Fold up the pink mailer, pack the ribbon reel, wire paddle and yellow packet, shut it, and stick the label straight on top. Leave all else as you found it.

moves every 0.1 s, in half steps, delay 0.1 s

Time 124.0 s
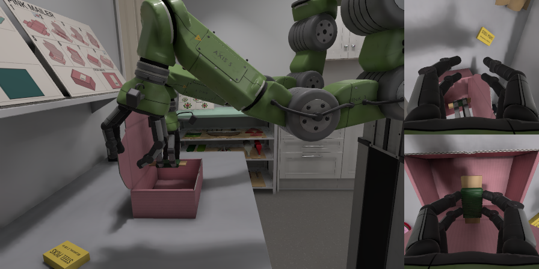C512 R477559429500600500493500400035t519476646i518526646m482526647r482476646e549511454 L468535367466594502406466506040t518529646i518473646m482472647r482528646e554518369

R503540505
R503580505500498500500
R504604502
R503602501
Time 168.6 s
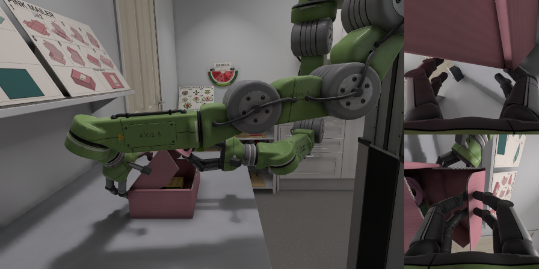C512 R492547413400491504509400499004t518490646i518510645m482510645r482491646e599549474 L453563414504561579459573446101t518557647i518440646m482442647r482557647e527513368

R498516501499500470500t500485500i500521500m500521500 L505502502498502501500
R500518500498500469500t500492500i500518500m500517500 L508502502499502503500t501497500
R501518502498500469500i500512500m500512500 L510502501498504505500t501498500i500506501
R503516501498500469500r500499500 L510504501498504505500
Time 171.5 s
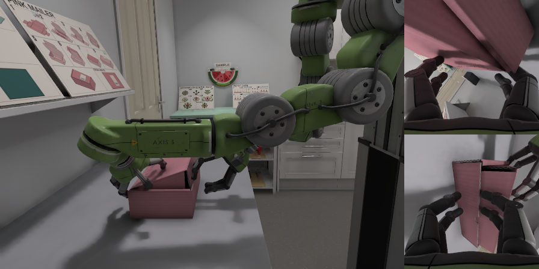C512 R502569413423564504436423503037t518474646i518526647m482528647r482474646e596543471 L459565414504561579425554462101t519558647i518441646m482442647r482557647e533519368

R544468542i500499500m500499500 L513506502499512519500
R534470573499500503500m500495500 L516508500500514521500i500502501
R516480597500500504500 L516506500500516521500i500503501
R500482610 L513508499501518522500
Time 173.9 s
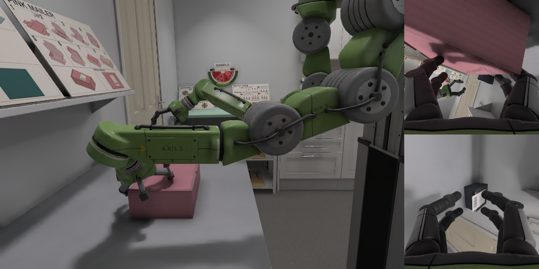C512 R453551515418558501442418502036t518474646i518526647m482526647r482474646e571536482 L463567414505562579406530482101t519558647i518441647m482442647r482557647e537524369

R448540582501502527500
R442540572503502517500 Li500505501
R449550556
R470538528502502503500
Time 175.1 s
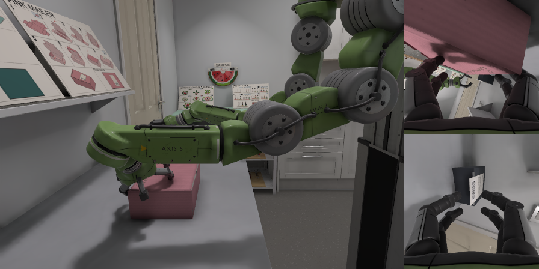C512 R440563534410542503458409501036t518474646i518526647m482526647r482474646e562538491 L463567414505562579406530482101t519558647i518441647m482442647r482557647e537524369

Li500507501
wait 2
R481508499t500504500i500495500m500495500r500504500 L497468486
R458518499m500494500r500505500 L491434475
R444522499t500504500i500495500m500494500 L491418475496492500500i500501500
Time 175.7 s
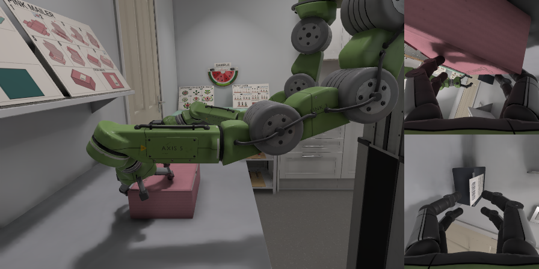C512 R438564533409542503458409501035t518475646i518525647m482526647r482475646e561537491 L463566413505562578406530482097t519558647i518445647m482442647r482557647e537523368

R449520499t500504500i500495500m500494500r500505500 L499430482487484493500i500496500
R464514502t500504500i500495500m500494500r500505500 L507450492480474489500i500495499
R479508500t500504500i500495500m500494500 L508468498477470488500
R488504500t500504500i500495500m500494499r500505500 L510484501476468486500
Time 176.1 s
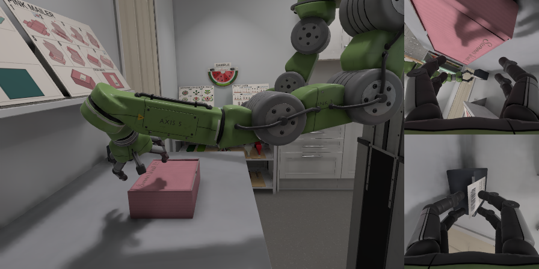C512 R427568533409542503458409501023t518480646i518519647m482518647r482481646e552533494 L461552409499568573410531470098t519558647i518444647m482442647r482557647e539518368

R490502499t500504500i500495500m500494499r500505500 L508486502475466484500i500499500
Rt500504500i500495500m500494500r500505500 L506488503475466484500
R499502498t500504500i500495500r500505500 L505490502476468486500
Rt500504500i500495500m500495500r500505500 L504494500483480491500
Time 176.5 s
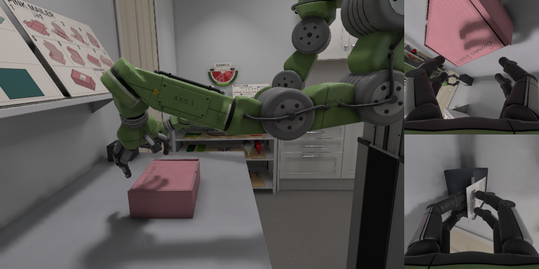C512 R425569534409542503458409501012t518485646i518513647m482511646r482486646e549531495 L463549409491580559424533444100t519558647i518442647m482442647r482557647e544517372

Rt500504500i500495500m500497500r500505500 L504496500494492497500
Rt500504500i500494500m500500499r500505500
Rt500504500i500497499m500500499r500505500
Rt500504500i500499499r500504500
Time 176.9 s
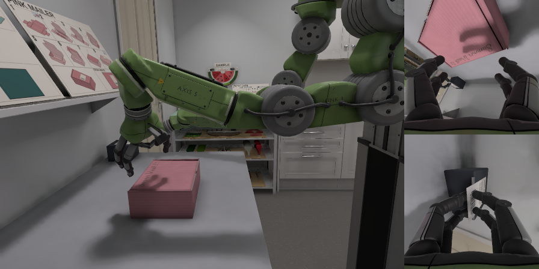C512 R425569534409542503458409501002t518490646i518509647m482509647r482492647e549531495 L463549409489585552431531435100t519558647i518442647m482442647r482557647e545516373

Rt500504500
Rt500502499i500492497m500494498r500505498 L501500497
Rt500505497i500486495m500489496r500509495 L502500496
Rt500507496i500482493m500486494r500513493
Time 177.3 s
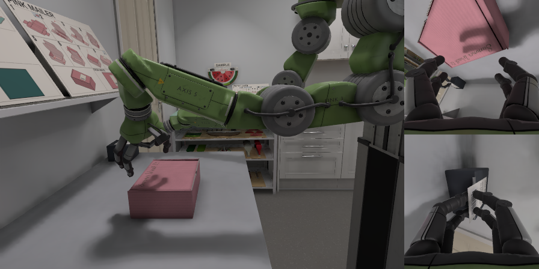C512 R425569534409542503458409501000t518494647i518510647m482510647r482494647e549532495 L463549409489585552431531435100t519558647i518442647m482442647r482557647e545516373

Ri500484493
Rm500488495
Rm500489495
R506498499 L502500499496494498500t500494500i500505500m500505500r500495500
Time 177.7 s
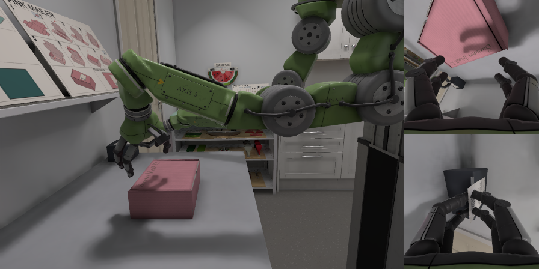C512 R425569534409542503458409501000t518494646i518507647m482508646r482494646e549531495 L463549409489585552431531435100t519558647i518442647m482442647r482557647e545516373

R515492498 L502500499489486493500t500488500i500511500m500510500r500489500
R529478498 L502502499485480490500t500489500i500512500m500511500r500489500
R542458497 L503500498483476491500t500493500i500512500m500511500r500489500
R543428494m500488495r500510496 L506500499483476491500t500496500i500512500m500511500r500488500
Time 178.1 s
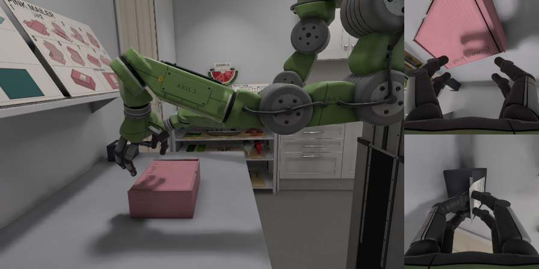C512 R427567533410543503458409501000t518495645i518507647m482508646r482496645e551533495 L463550409489588546438530428081t519548647i518451647m482450647r482549647e545515374

R534404487i500487494m500488494 L504502500482476489500t500496500i500512500m500512500r500488500
R536410466 L500504500482476489500t500495500i500512500m500512500r500488500
R545440433 L497504499482476489500t500493500i500512500m500512500r500488500
R553470408 L499502498482476489500t500490500i500512500m500512500r500488500
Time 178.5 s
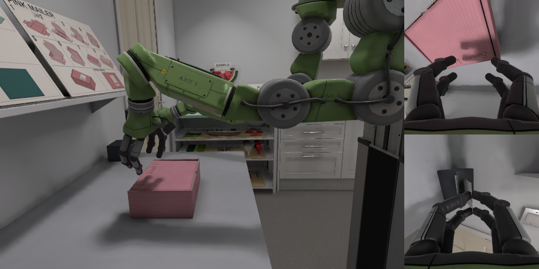C512 R435551531409542503458409501000t518494645i518506647m482508646r482496646e558534491 L463551409489594533453525415062t519542647i518465647m482464647r482535647e544513378

R555480398499500498500 L501502497481476490500t500488500i500512500m500513500r500488500
R547474396498500492500 L502502499482478492500t500488500i500505500m500506500r500494500
R534460393497498483500 L502504499483478491500t500487500i500504500m500505500r500495500
R527454393499498478500 L500504500483476491500t500497499i500506499m500506499r500494499
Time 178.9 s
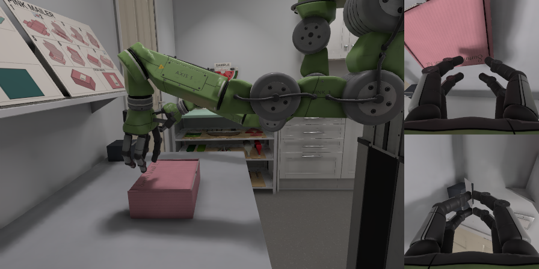C512 R445546512411545503455411502000t518494645i518506647m482508646r482496646e570538481 L463552408492598519470516406035t519529647i518478647m482477647r482522647e542509381

R527460393499500478500 L500504500482476489500t500495498i500511497m500512497r500489497
R533474392498500480500e505496472 L500504500482476489500t500499500i500501500m500501500r500499500
R542480391498500488500e516500472 L502502499482476489500t500494499i500503499m500503499r500497499
R552488393498500492500 L502502499486482492500t500500501i500495501m500495501r500505501
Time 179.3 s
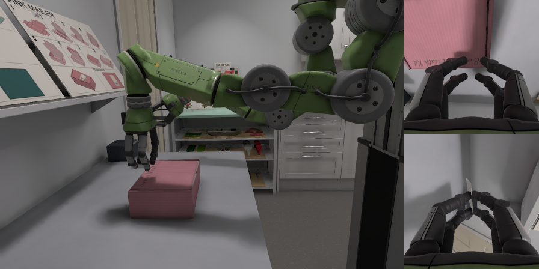C512 R451539491418557503443418503000t518494645i518506647m482508646r482496646e572535475 L462553408497600506487506401021t519522646i518485645m482485645r482515645e538505385

R558492396 Lt500499501i500496501
R567508403501498506500 Lt500500501r500504501
R578522415502498520500
R585536422501500527500
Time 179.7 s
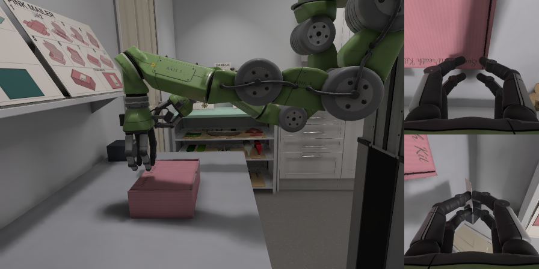C512 R463538471419558504442419503000t518494645i518506647m482508646r482496646e582537470 L462553408501600500495500400024t519520647i518481646m482481646r482519646e536503387

R586540424500500525500 L503498501
R571532414502498520500
R552522401500498512500
R529514389
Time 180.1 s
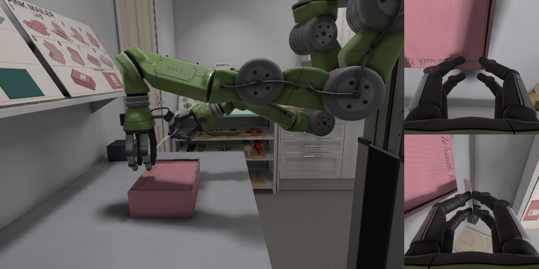C512 R479545455411545504455411502000t518494645i518506647m482508646r482496646e605541473 L463553408500600500495500400024t519520647i518480647m482481646r482520647e536503387

R511510386
R501506408501500502500
R500502452
R504502486
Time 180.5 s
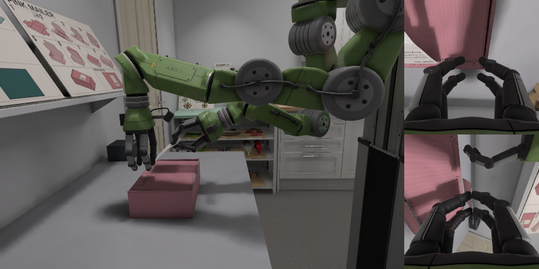C512 R482547434409542504458409502000t518494645i518506647m482508646r482496646e600543473 L462553408500600500495500400024t519520647i518480647m482481646r482520647e536503387

hold
hold
R501498502
Rm500488494r500509496
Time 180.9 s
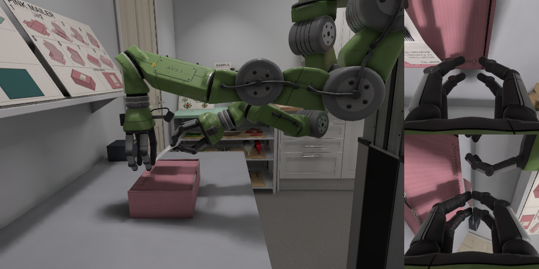C512 R483547432409542504458409502000t518494645i518506647m482508646r482496646e599543473 L463553408500600500495500400024t519520647i518480647m482481646r482520647e536503387

R499498503
hold
hold
hold
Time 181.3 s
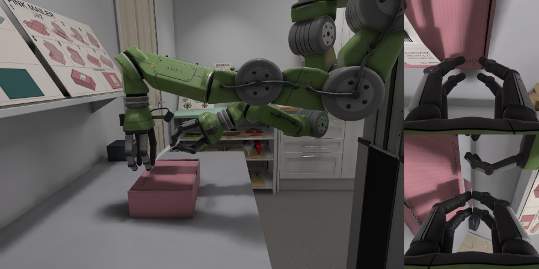C512 R482547432409542504458409502000t518494645i518506647m482508646r482496646e599543472 L462553408500600500495500400024t519520647i518480647m482481646r482520647e536503387

R509522500 L507500524
R513544499 L509504548
R516548500 L510506563
R516534500 L510506563
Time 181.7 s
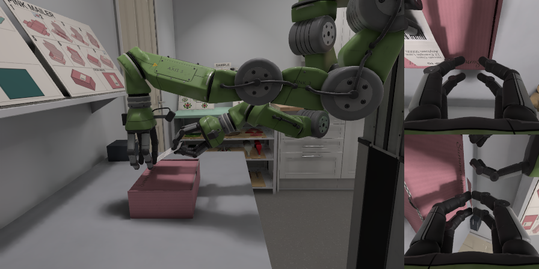C512 R483551432409542504458409502000t518494645i518506647m482508646r482496646e601543474 L463554412500600500495500400024t519520647i518480647m482481646r482520647e536502389

R516526500 L512504562
R513524499 L514508561
R511522499 L516516557
R508518498 L521526550
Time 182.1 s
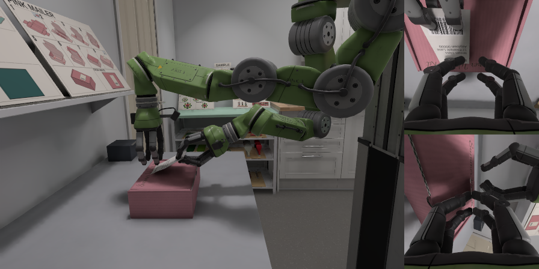C512 R486558432409542504458409502000t518494645i518506647m482508646r482496646e604544476 L465555425501600500495500400024t519520647i518480647m482481646r482520647e535501395

R506516499 L520534532e511526512
R502510499 L519538512
R499504498 L513534502
R496498498 L506524499
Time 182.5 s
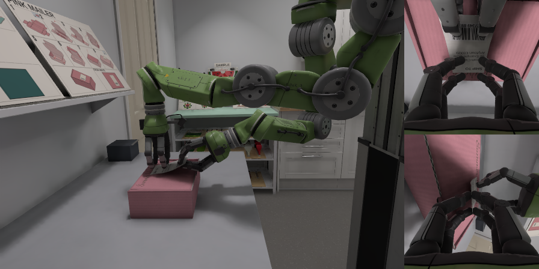C512 R487562432409542504458409502000t518494645i518506647m482508646r482496646e604546476 L469562432501600500495500400024t519520647i518480647m482480646r482520647e537506398

R497498499 L503518498
R497496499 L503518498
Lt500501500
R499496498500500500500
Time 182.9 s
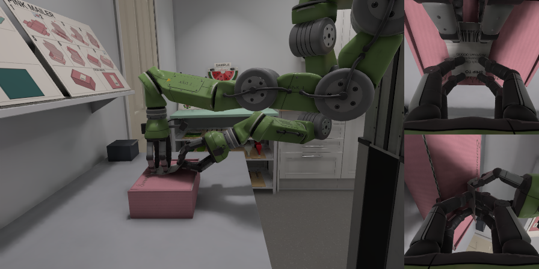C512 R486562432409542504458409502000t518494645i518506647m482507646r482495646e604546476 L469564433500600500495500400023t519519646i518480646m482480646r482520647e537507398

Rt500505498i500486493m500488494r500510496 L503516498i500499501
hold
Rt500504498i500489495m500491496r500508497 Li500500501m500501500r500498500
Rt500501499i500496498m500497498r500503499 Lt500497499i500505499m500507498r500493498
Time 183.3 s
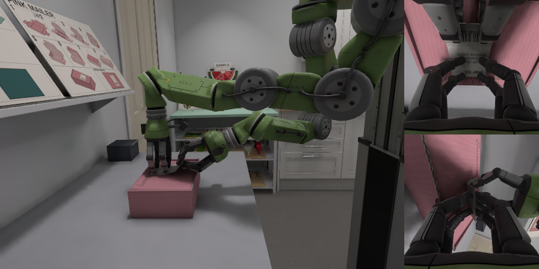C512 R486562432410543504457410502000t518494646i518506647m482507646r482494646e603546476 L469564433501600500495500400023t519520646i518481646m482480646r482520647e537507398

R501494497t500499500i500501500m500501500r500499500 Lt500495499i500507498m500508497r500491497
R503490498t500499500i500502500m500502500 Lm500507498
R508488498t500499499i500502500m500502500r500499499 Lt500495499i500506498m500505498
R509488500t500500499i500503500m500502500r500500499 Lt500498500i500502500m500501500r500500501
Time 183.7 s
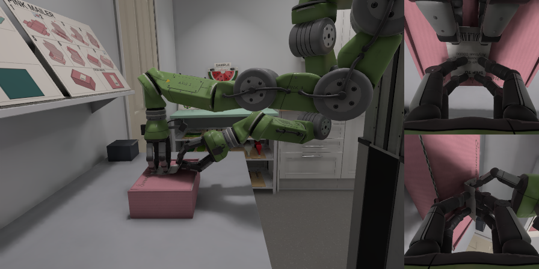C512 R486561432410542504458409502001t518490647i518508647m482509646r482491647e603546476 L469565433501600500495500400015t519517645i518486644m482487644r482512644e537507398

R509490500t500497499i500507500m500506500r500495499 Lt500500501i500498501m500497501r500503501
R512492500t501491499i500512500m500511500r500489499 Lt500503502i500496502m500495502r500504501
R513494499t501485499i500515500m500515501r500483499 Lt500504502i500495502m500495502r500505501
R516494500t501487498m500511500r500484498 Li500495502m500496502
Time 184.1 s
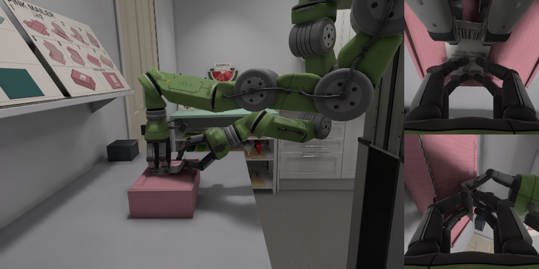C512 R487559432409542504458409502015t518483647i518514647m482514646r482484647e604545476 L469565432501600500495500400010t519514644i518488644m482487644r482513645e537507398

R521496500t500492498m500506500r500489498 Li500495502m500495502r500504502
R527496499 Lt499504502
R533498497t500502500i500494499m500495499r500502500 Li500497501
R545496498t500508500i500488497m500490498r500509500 Lt500503501i500495501m500493502r500506502
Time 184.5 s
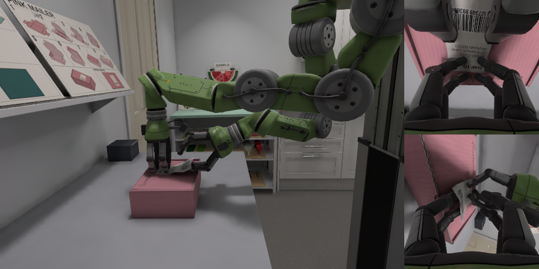C512 R490558432409542504458409502040t518469645i518525647m482525646r482472645e605545478 L469565433500600500495500400017t519517645i518484645m482486645r482515645e538507398

R555488503t500511499i500484495m500485496r500516498 Lt500503501i500495501m500493502r500507502
R558482529500500496500m500489497 Lt500504501i500495501m500492502r500508502
R554476559500500491500t500507498i500493498m500493498r500510497 Lm500493502r500508502
R536474583500500484500t500503500i500499501m500499501r500503500 Lt500501500i500499500m500493502
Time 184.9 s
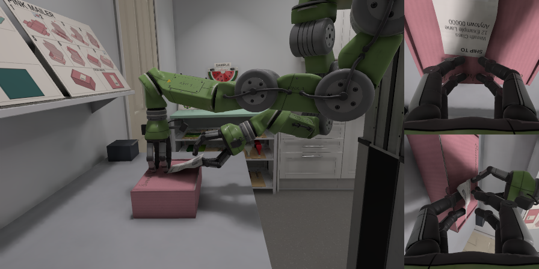C512 R500556434410543504457410502016t518479645i518511643m482512643r482483644e611543485 L469565433500600501495501400024t519520646i518480646m482483646r482517645e538507398

R518474593498502476500t500501501i500502502m500502502r500499501e557478486 Lt500500501i500500501r500508503
R506472596498502471500t500499501i500503502m500503502r500497502 Lm500492503r500508503
R502470593499500470500t500499501i500502502 Lt500497499i500503499m500501500r500500501
R503470590501500469500i500502502m500502501r500498501 Lt500493498i500509497m500508498r500493498
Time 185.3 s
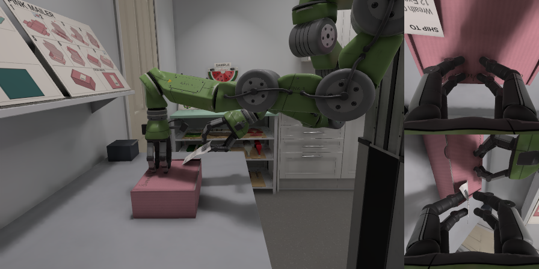C512 R505551452417556504444417503014t518481645i518510644m482512645r482485644e622538484 L469565433499600500495500400025t519521647i518480647m482481646r482519646e538508398

R502472584499500470500t500499501r500498501 Lt500495498i500507497m500507498r500494498
R501482555499500482500 Lt500502501i500497501m500498501r500502501
R501492522m500501501 L503508498499500498500i500494502m500494502r500506502
Lt500505502m500492503r500507503
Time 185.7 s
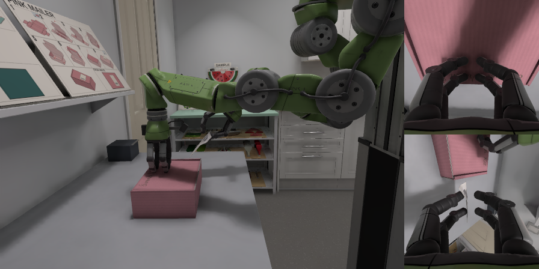C512 R506546468429570503430429503017t518480646i518512646m482513645r482483646e620535472 L469565433499600500495500400014t519516645i518485645m482486644r482515644e538508398

Re487518501 Lt500505501m500492503r500507503
Ri500501500 Lt500505501i500497501m500492503r500507503
Lt500504501m500491503r500508503
R500500496501500502500t500502500i500499500m500498500r500501500 L502506492
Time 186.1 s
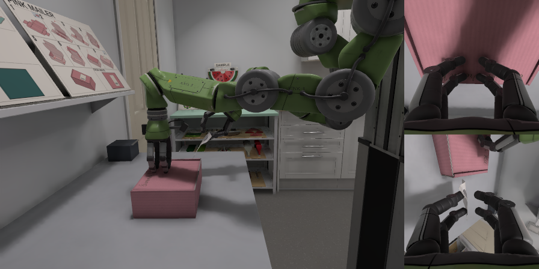C512 R506546469429570503430429503017t518479646i518513646m482514646r482482646e619536472 L469565433499600500495500400023t519520646i518481646m482483646r482517646e538508398

R490492487501500518500t500503499i500495498m500495498r500504499 L500480479i500498501m500491503r500509503
R476484474502500536500t500504499m500495498r500505499 L495452459t500499500i500499500m500491502
R460488454503500542500t500504499i500495498m500495498r500505499 L488444433i500501500m500498500r500501500
R452496435503500537500i500496499m500496499r500504499 L484458410t500498499m500504498r500496498
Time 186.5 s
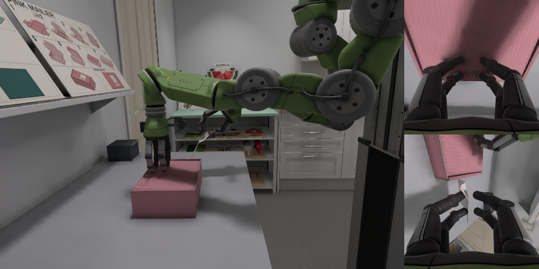C512 R503545467421562504438421503011t518482646i518510645m482511645r482485645e622537473 L468561429500600500495500400027t519522647i518479647m482475648r482525649e538506396

R448504421501500527500t500503499i500495499m500495499r500504499 L480472399
R448508417500500521500t500503498i500495498m500495498r500504498 L480476403m500504499r500497499
R451510413t500504498i500496498 L488484438
R455510413t500503499i500496498m500496498r500504498 Lr500499500
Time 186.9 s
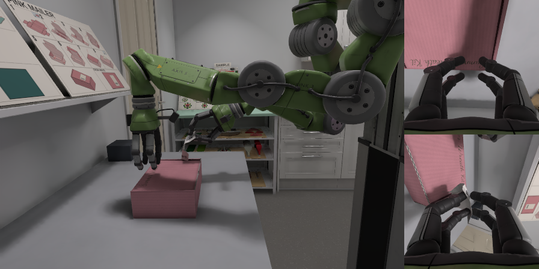C512 R492545452410544505456410502003t518486645i518504643m482506644r482490644e615542478 L464554411500600500495500400024t519520646i518480647m482479647r482521647e537503388

R461508414 L502498499
R466508420t500504500i500495499m500495499r500505499
R479504447
Rt500504499i500495498m500494498r500506498
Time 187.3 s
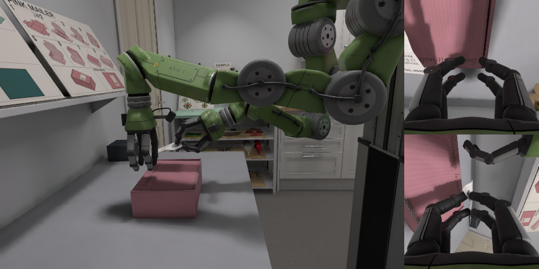C512 R483547435410542505458409502000t518488644i518503643m482504643r482491644e600545473 L464553408500600500495500400024t519520646i518480647m482480647r482520647e537503386

Rt500505499i500493498m500493498r500507498
Rm500493497
Rt500504499
Ri500494497
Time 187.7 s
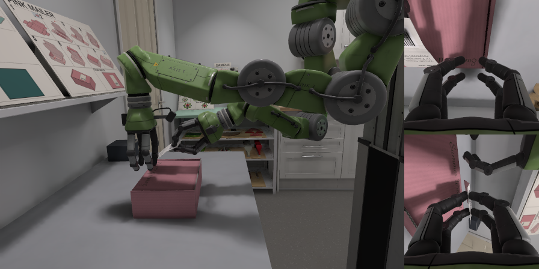C512 R482547432410543504457410502000t519489645i518502644m482504644r482491644e598545472 L464553408500600500495500400024t519520646i518480647m482480647r482520647e537503387

R502500499
hold
L503498501
hold
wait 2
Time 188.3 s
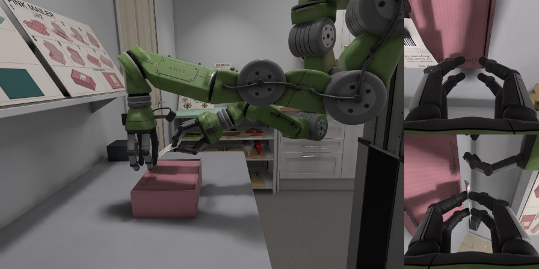C512 R482547432410543504457410502000t519489645i518501644m482504644r482491645e598545472 L464553408500600500495500400024t519520646i518480647m482480647r482520647e537503387

R507506501498494501500 L508500518500500488500
R513512502497490502500i500494496 L512500537499500478500
R514518504494486501500 L513498548498500471500
R512516505494488501500m500493496 L514500545498498471500
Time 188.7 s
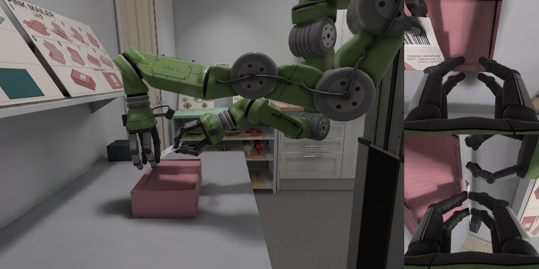C512 R484549432409542500458409502000t519489645i518501643m482504644r482491645e601546473 L465553413510599500495500400024t519520646i518480647m482480647r482520647e533499389

R509508504496492500500 L511498528499498482500
Rr500506498
L503498498
R504498495
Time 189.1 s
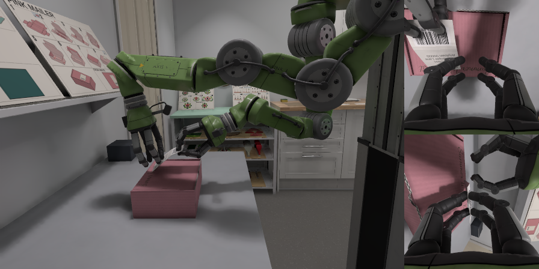C512 R485550433410542494458409502000t519489645i518501643m482504644r482491645e605545475 L467553418521598499496499400024t519520646i518480647m482480647r482520647e527492393

R502500496 L503498501
R502506499501502502500 L507502521500500496500
R503514501503504501500 L513506543501500493500
R507520501501504497500 L515512556501500493500
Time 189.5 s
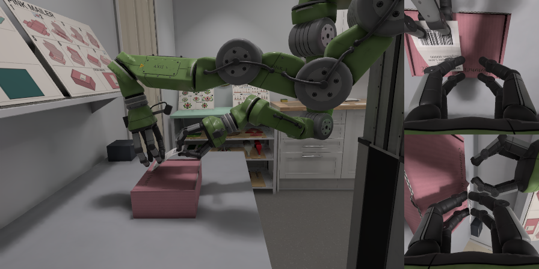C512 R485551432409542495458409502000t519489645i518501643m482504644r482491645e605545475 L468554420523597499496500400024t519520646i518480647m482480647r482520647e527492394

R512522500500502496500 L516516557500500496500
R513520499499500494500 L517518550
R512520498500498491500 L515518540
R511518496501500490500 L511520524
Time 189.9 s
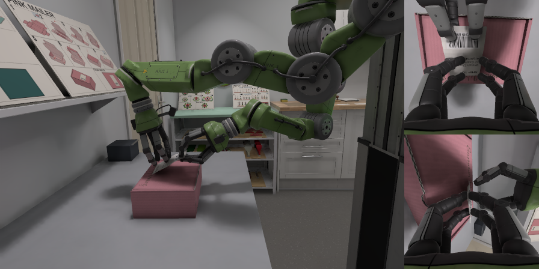C512 R487556433411545496455411502000t519489645i518501643m482504644r482491645e605546476 L471557431526597498496499400024t519520646i518480647m482480647r482520647e525491400

R510516497501500490500 L506520510502500499500
R503510498i501493496r501506498 L504520502
Rr501506498 L502518499
R497502499r501506498 L503518498
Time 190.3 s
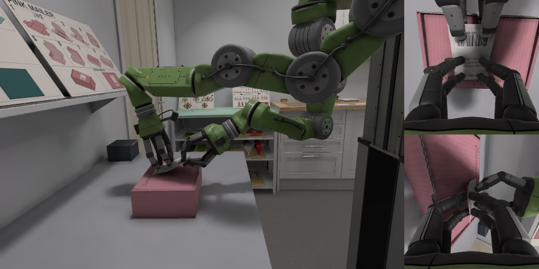C512 R488559433413550496450413502000t519489645i518501643m482504644r482491645e605545476 L471561434526596499496500400024t519520646i518480647m482480647r482520647e525493402

Rr501506498 L503516498
R499500498m501493497r501506498 L503514498
R497498499m501493497r501506498 L503516498
Rm501493497r501506498 Li500499500
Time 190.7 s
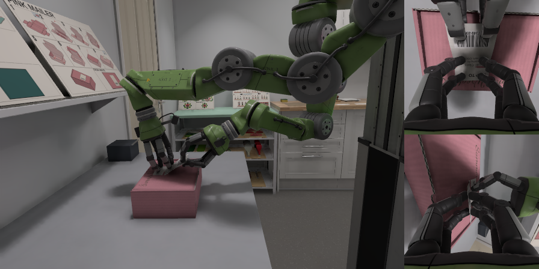C512 R487559433413550496450413502000t519489645i518501643m482503644r482491645e605546476 L471563434526597499496501400023t519520646i518481647m482480646r482521647e525495402

Ri501493496m501493496r501506497 L502516496r500499500
Ri501493496m501493496r501507497
Ri501493496m501493496r501507497 Lm500499501
Rt500502499i501495497m501495498r501506498 Lr500499501
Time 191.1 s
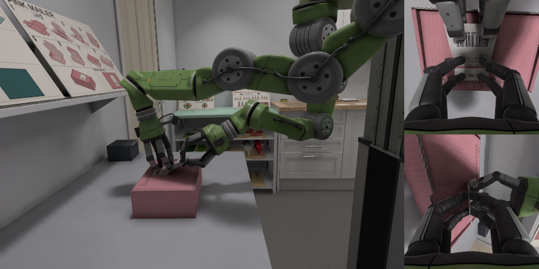C512 R487559433413550496450413502000t519489645i518501643m482503643r482490645e604546475 L471564434525597499496500400024t519520646i518480646m482480646r482520646e525495402

R502498499t500501499i500498499m500498499r500502499
Rt500499500i500501500m500501500r500499500
R503496498t500499500m500501500r500499500 Lm500499501
R503496498t500498500i500502500m500502500r500498500 Lm500499502
